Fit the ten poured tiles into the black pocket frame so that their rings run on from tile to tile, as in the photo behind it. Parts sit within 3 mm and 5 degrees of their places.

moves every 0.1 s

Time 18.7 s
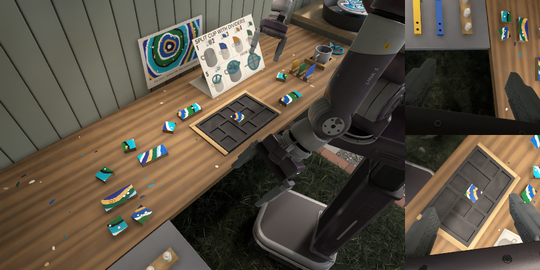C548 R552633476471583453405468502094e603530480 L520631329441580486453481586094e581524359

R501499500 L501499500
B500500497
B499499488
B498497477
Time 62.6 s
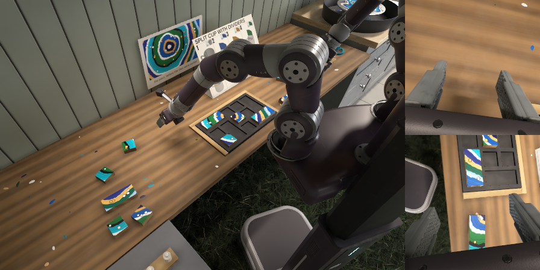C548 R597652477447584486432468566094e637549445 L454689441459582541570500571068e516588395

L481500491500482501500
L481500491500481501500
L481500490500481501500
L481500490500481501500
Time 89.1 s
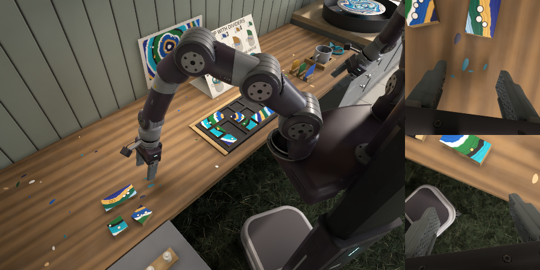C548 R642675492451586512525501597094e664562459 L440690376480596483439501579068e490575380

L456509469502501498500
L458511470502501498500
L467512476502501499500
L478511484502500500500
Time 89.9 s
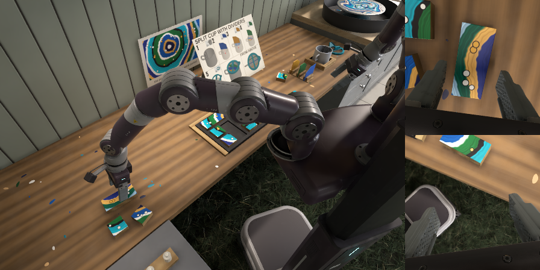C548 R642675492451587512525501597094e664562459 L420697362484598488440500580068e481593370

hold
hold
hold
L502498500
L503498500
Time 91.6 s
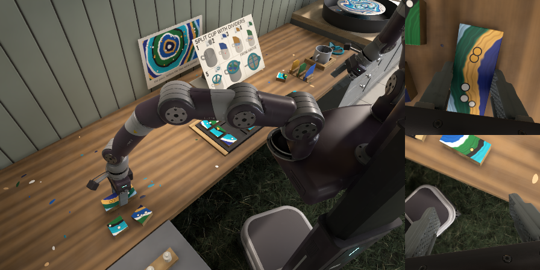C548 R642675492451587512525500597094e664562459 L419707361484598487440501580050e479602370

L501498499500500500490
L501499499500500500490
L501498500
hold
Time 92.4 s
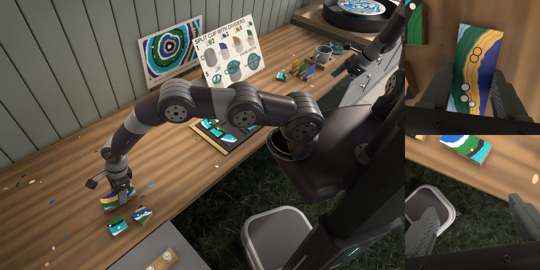C548 R642675492451587512525500597094e664562459 L419703361484598487440501580050e479600369

L511469508500497500500
L521472517500494500500
L530477527500490500500
L537483534500487499500
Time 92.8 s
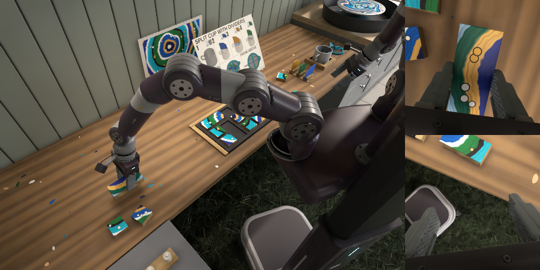C548 R642675492451587512525500597094e664562459 L428692370485598485431500572050e483586374

L540487537500485499500
L542490537501485499500
L542492537501486499500
L542492536501486499500
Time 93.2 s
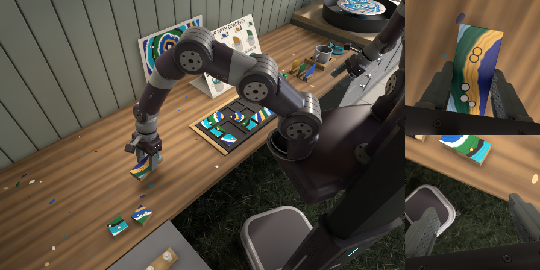C548 R642675492451587512525500597094e663562459 L445688386488598483417500556050e490576386

L542493537501486499500
L541494538500486499500
L541495537500486499500
L542495537501485499500
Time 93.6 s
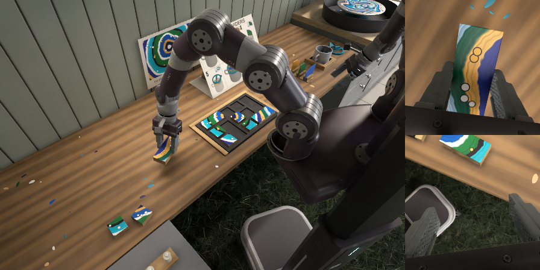C548 R642675492451587512525500597094e663562459 L462686402492598480407500537050e498570397

L542496537501485499500
L541497537501486499500
L541498537501486499500
L542498537501486499500
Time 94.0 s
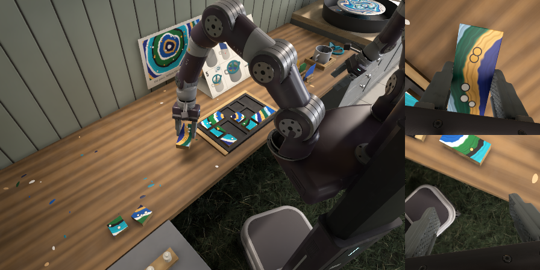C548 R643675492451587512525500597094e664562459 L479685419496598479401500517050e507568408

L541499537501486499500
L541499537501485499500
L541500537501485499500
L541501538501486499500
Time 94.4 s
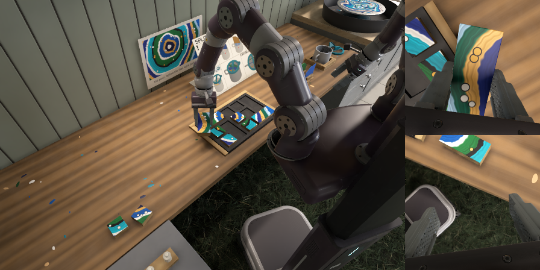C548 R643675492451587512525500597094e664562458 L496685435500598479400499496050e517568419

L541502537501486499500
L541502537501486499500
L541503537501486499500
L541503538501485499500
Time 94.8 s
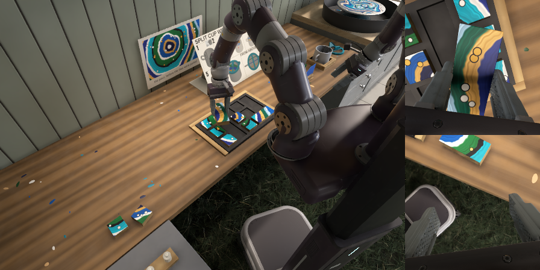C548 R643675492451587512525501597094e664562458 L511686450504598480403499478050e527571428

L540504538501485499500
L540505538501486499500
L541506537501486499500
L540506537501486499500
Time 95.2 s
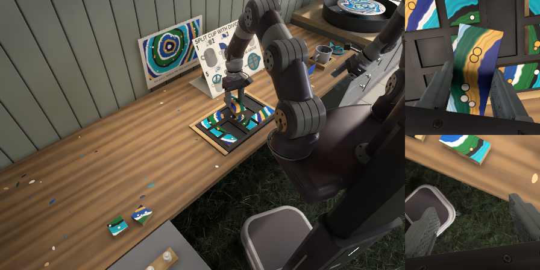C548 R643675492451587512525501597094e664562458 L530689468508598481411499455050e537577437

L540506537501486499500
L540507537501486499500
L537510535501487499500
L532513530501488499500
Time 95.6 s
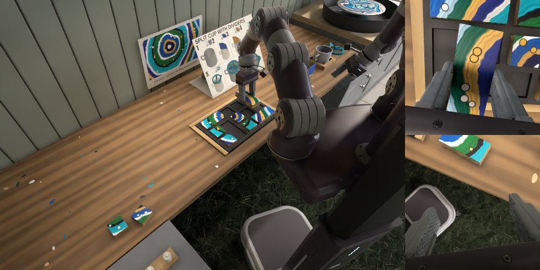C548 R643675492451587512525501597094e664562458 L546693484512598483421499438050e546586444

L524516523502491499500
L517517515501494499500
L509514507501496500500
L503510502
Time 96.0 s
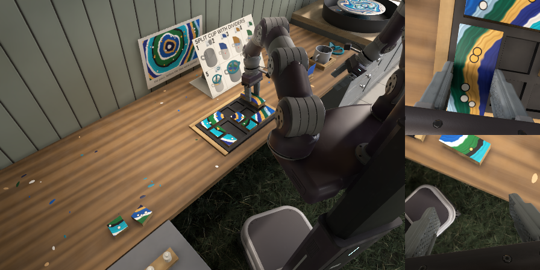C548 R643675492451586512525501597094e664562458 L553699490513598485427499432050e550595448

L500506499
L499503499
L499501499
hold
hold
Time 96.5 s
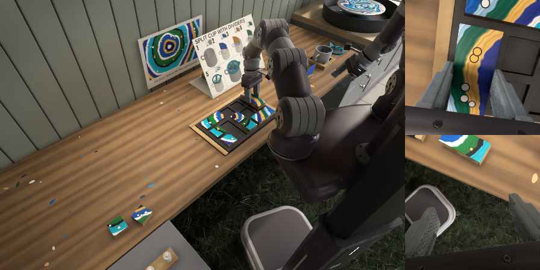C548 R643675492451586512525501597094e664562458 L552701490513598485427500432050e550597448

hold
L499499498
L498499498
L498499498
hold
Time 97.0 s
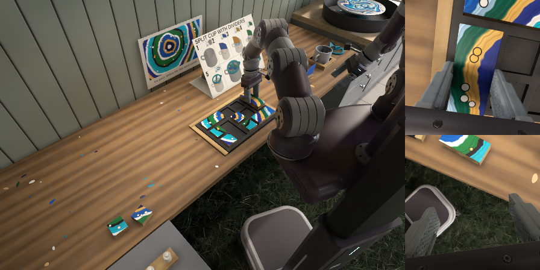C548 R643675492451586512525501597094e664562458 L552701490513598485427500432050e550597448

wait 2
L499500499
L498502500
L498503500
L499504499
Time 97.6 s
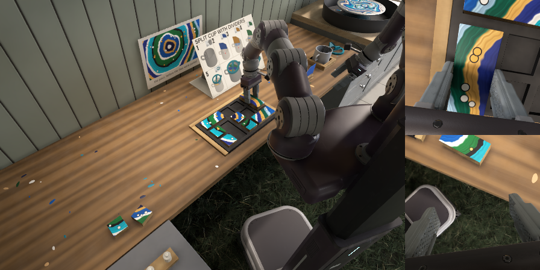C548 R643675492451586512525501597094e664562458 L552702490513598485427500432050e549598448

L499505499
L499505499
L499504499
L500502499
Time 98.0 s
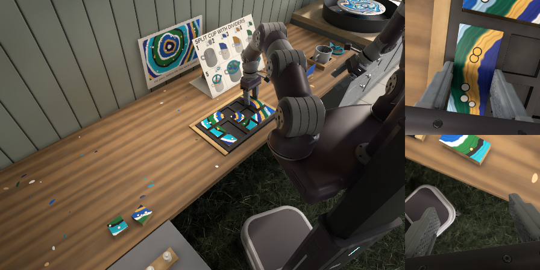C548 R643675492451586512525501597094e664562458 L552704490514598485427500432050e549600449

L500501499500500500500
hold
hold
L500499499500500500500
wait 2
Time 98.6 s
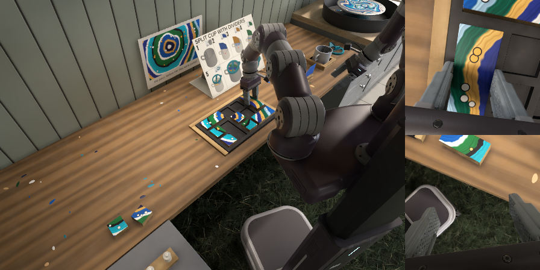C548 R643675492451586512525501597094e664562458 L552705490514598484426499432050e549601449

hold
L499499499501500500510
L499499499500500500505
L500499499500500500500
hold
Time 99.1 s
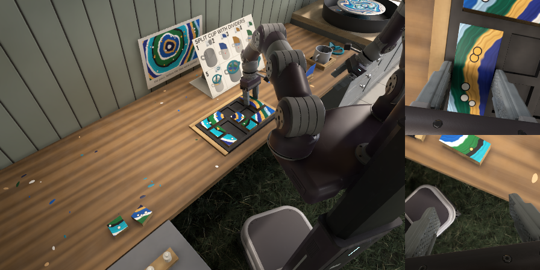C548 R643675492451586512525501597094e664562458 L552705490514598484427499432055e549601449

L499497498
L499487498
L498477497
L492473488500503500500
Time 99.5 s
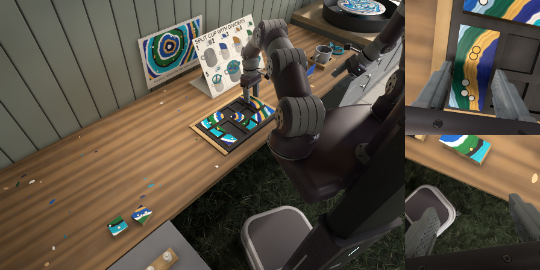C548 R643675492451586512525501597094e664562458 L551700490514598484427500432055e549596448

L484474478499506499500
L476478467498509498500
L469484458497510498513
L466489455496511499500
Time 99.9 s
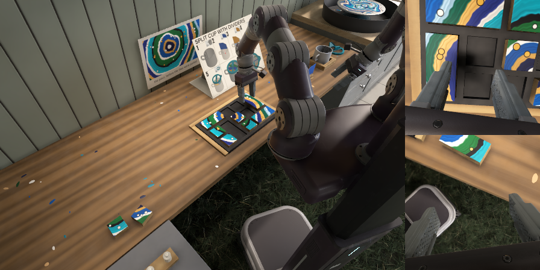C548 R643675492451586512525501597094e664562458 L542691477514597482419501441067e543583442

L466491454495512499500
L466493455496512498500
L466494455496512498500
L466494454495512499500
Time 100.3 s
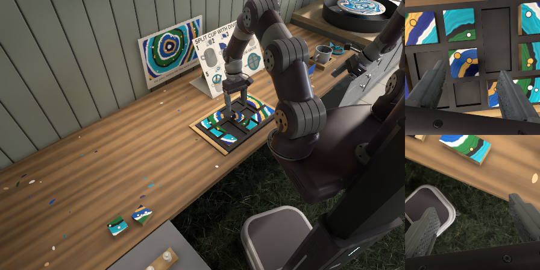C548 R643675492451586512525501597094e664562458 L528687458513596475410501456068e534575434

L466495454495512500500
L465496454496512500500
L466497455496511500500
L466497455495511500500
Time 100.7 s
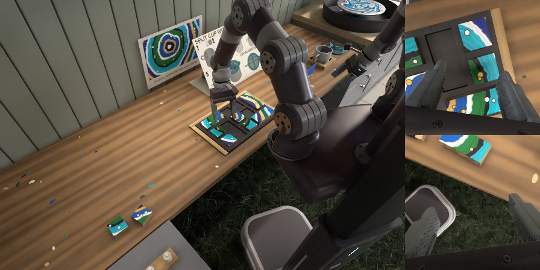C548 R643675492451586512525501597094e664562459 L514686439510594468404500472068e526571427

L465497455495512500500
L465498454495512500500
L466499455496512500500
L466500455496512501500
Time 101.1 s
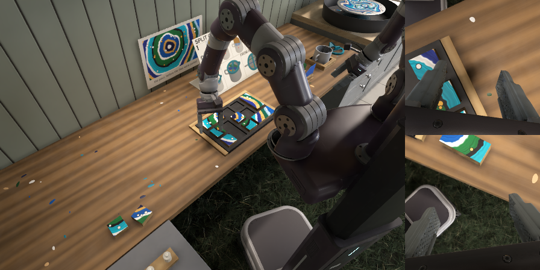C548 R643675492451586512525501597094e664562459 L500685420505592462401501489068e517569418

L465501455495512501500
L465501455495512501500
L465502455495512501500
L465502455495512502500
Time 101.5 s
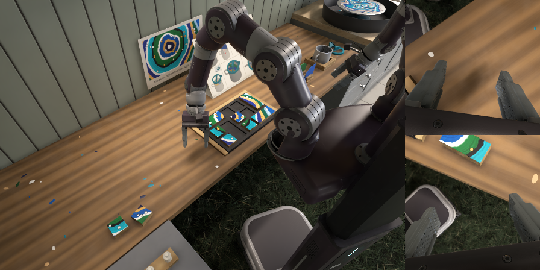C548 R643675492451586512525501597094e664562459 L485686401498590456400501506068e508570409

L466503455495512502500
L466503456496512502500
L465504455496512502500
L465505456495512502500
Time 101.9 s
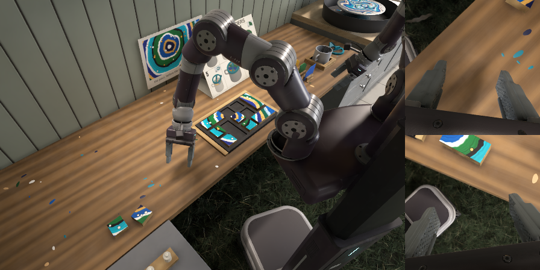C548 R643675492451586512525501597094e664562459 L470688382489588453403500523068e500572398

L465506456495512502500
L465506456496512503500
L465506456496512503500
L465508456496512503500
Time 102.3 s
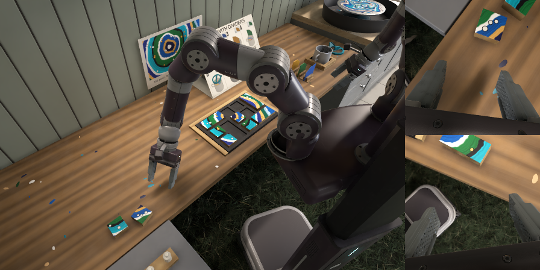C548 R642675492451586512525501597094e664562459 L456691363479585451408500540068e494577386

L466510457496511503500
L474512466497509502500
L482511477498507502500
L490507488498504502500
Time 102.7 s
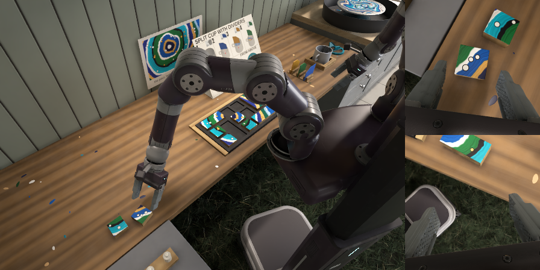C548 R642675492451587512525501597094e664562459 L445696349471583452414500551068e489584376

L497503496
hold
hold
L500499499
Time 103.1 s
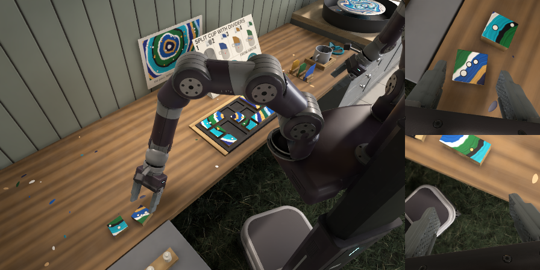C548 R642675492451587512525501597094e664562459 L444697348470582451415500552068e489586375

hold
hold
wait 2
L502499500
hold
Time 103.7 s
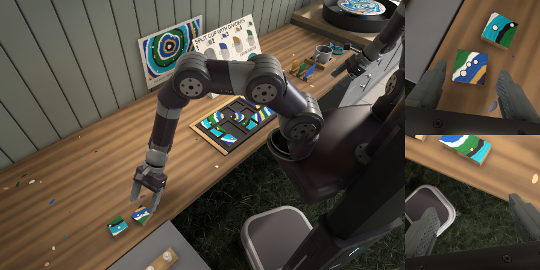C548 R642675492451587512525501597094e664562459 L444697348470582451415500552068e489586375

hold
hold
L498509494
L496517488500500499500
L495519487
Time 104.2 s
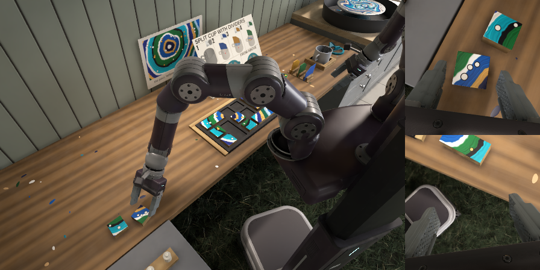C548 R643675492451586512525501597094e664562459 L443701346470582451415501552068e487589374

L495515490
L497509494
L499504497500500500460
L501499499500500500460
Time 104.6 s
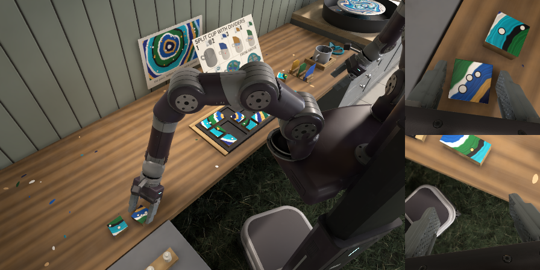C548 R642675492451587512525500597094e664562459 L441706343471582451415501552053e485594372

L501497499500500501460
L501498500500500501490
L501499500500500500490
L501499499500500500490
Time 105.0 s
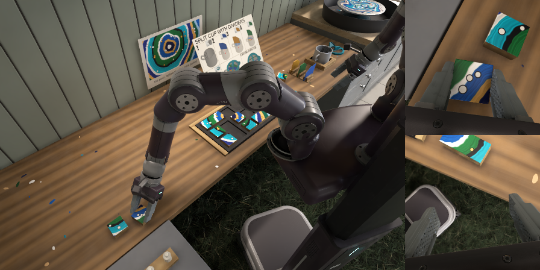C548 R642675492451587512525500597094e664562459 L441706343471582451415501552050e485594372

hold
hold
hold
hold
L501486500
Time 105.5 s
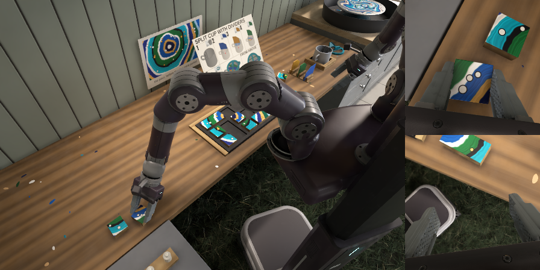C548 R642675492451587512525500597094e664562459 L441705343471582451415501552050e486594372

L501474501501501500500
L504471505502504499500
L508475511502508498500
L511482517503513497500
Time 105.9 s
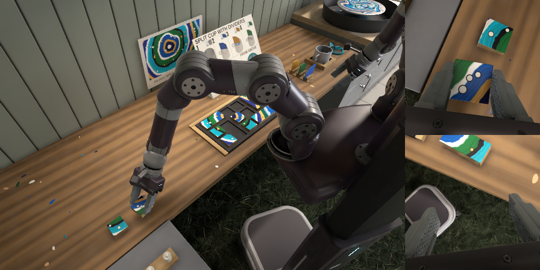C548 R642675492451587512525500597094e664562459 L443694347467584456420500560050e490583372

L513488522505516495500
L514492524505517495500e510483502
L515495525505518495500e510486503
L515496525504518495500e510489503
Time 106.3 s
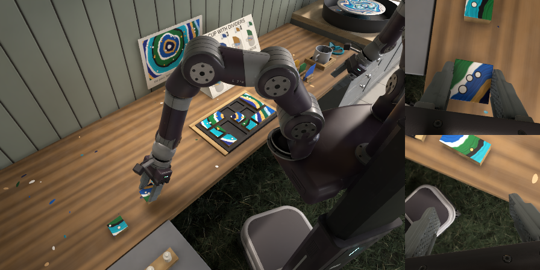C548 R642675492451587512525500597094e664562459 L449691357464588470438501578050e495576373

L515496524504518495500e510490504
L515496524503518495500
L516497524503518495500
L516496524502518496500
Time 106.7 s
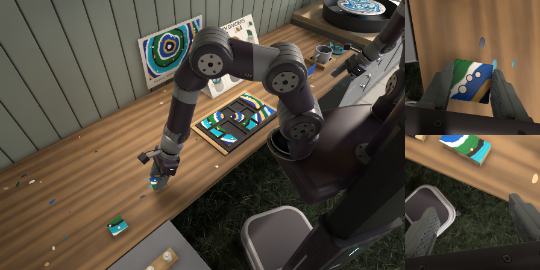C548 R642675492451587512525501597094e664562459 L454690367464592482457501590050e499571375

L515496524502518496500
L515497524502518496500
L515497524501518496500
L515497524501517496500
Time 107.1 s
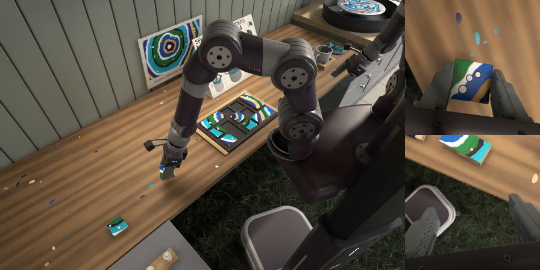C548 R643675492451587512525500597094e664562459 L461688379466594494486501599050e505569378

L516497523501517496500
L516497523501518496500
L515497524500518497500
L515497523500518498500
